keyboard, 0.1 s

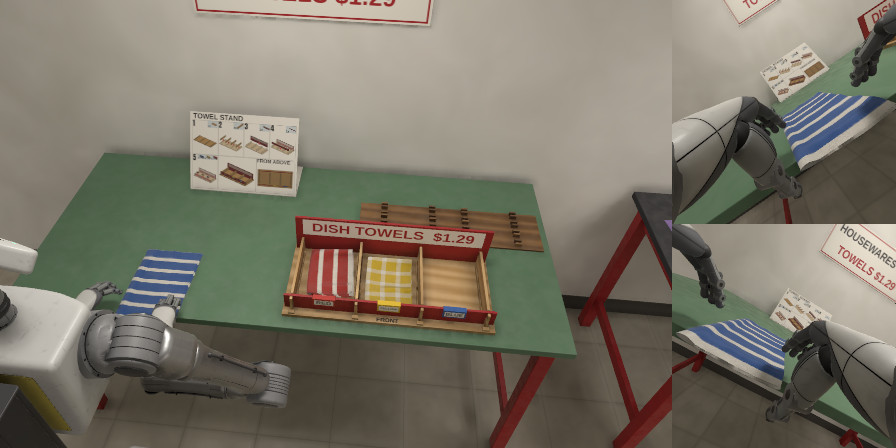R -497 1332 942, -8 86 51, 9 -50 86, 90, tips 10 -2 134, 25 104 135, 6 105 135, -11 105 132. L -674 1323 979, 19 88 43, -21 47 -86, 91, tips 10 2 134, 25 -105 136, 7 -105 135, -11 -105 131. Base. Camera 1363, 1 70 72, 100 -1 0

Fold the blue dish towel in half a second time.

R> f3 s2 i3 L> f5 s8 i3 q1 l1
